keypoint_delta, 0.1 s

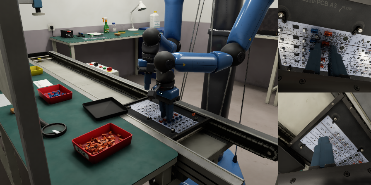R 36 354 969, -8 99 -7, 99 9 14, 0. L 110 415 805, 9 99 8, -65 0 76, 19. Base. Camera 1215, 0 37 93, 100 0 0

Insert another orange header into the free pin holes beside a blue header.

R510502491502501503502500496 L501493501495501506506501494 B500500500
